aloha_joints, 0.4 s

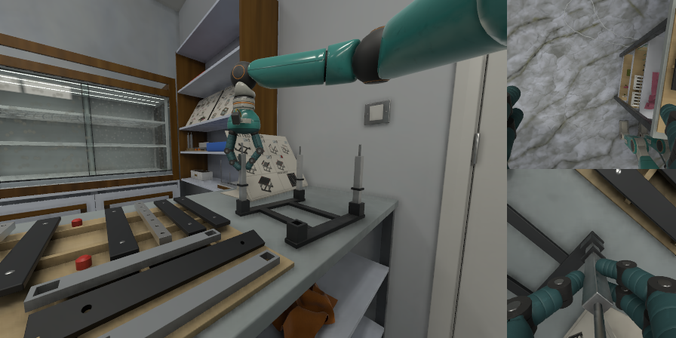R joints 104 83 -78 83 102 -91 -12, 535 -404 145, 2 0 -100, 82 58 1, 9, tips 0 -14 145, 12 12 146, -12 11 146. L joints 148 23 105 74 67 95 -155, 510 464 354, 26 0 -97, -1 -100 0, 126, tips 0 75 145, 12 -74 147, -12 -74 147. Torso joints 440. Base. Head -46 6. Camera 168 -66 183, 69 -71 -10, -72 -70 0
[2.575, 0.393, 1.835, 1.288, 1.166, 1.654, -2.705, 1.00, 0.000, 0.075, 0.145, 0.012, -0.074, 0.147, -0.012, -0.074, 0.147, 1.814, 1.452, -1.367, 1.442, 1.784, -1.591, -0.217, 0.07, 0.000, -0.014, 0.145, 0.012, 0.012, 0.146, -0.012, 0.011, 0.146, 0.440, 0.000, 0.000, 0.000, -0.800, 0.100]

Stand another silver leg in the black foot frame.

[2.577, 0.394, 1.834, 1.287, 1.166, 1.655, -2.705, 1.00, 0.000, 0.075, 0.145, 0.012, -0.074, 0.147, -0.012, -0.074, 0.147, 1.803, 1.455, -1.376, 1.452, 1.783, -1.569, -0.215, 0.00, 0.000, -0.005, 0.141, 0.012, 0.004, 0.143, -0.012, 0.004, 0.143, 0.440, 0.000, 0.000, 0.000, -0.800, 0.102]
